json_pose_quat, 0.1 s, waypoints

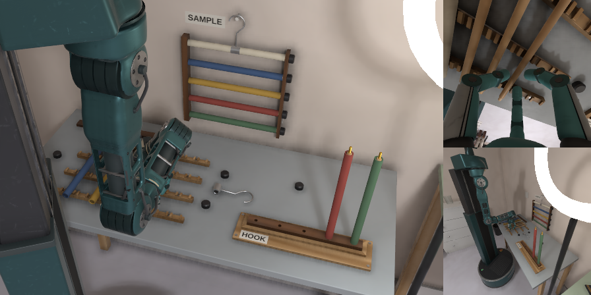R 163 239 761, 0 0 -100, 84 -54 0, 28, tips 0 -23 152, 19 11 152, -19 11 152. Base. Camera 43 -745 1759, 23 73 -64, 96 -28 2
{"arm": {"position": [0.163, 0.239, 0.761], "rotation": [0.000, 0.877, 0.480, -0.001], "gripper": 0.028, "thumb": [0.000, -0.023, 0.152], "index": [0.019, 0.011, 0.152], "middle": [-0.019, 0.011, 0.152]}, "base": [0.000, 0.000, 0.000]}

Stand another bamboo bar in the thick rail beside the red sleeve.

{"arm": {"position": [0.163, 0.239, 0.752], "rotation": [-0.002, 0.877, 0.480, 0.000], "gripper": 0.030, "index": [0.021, 0.012, 0.153], "middle": [-0.020, 0.012, 0.153]}}
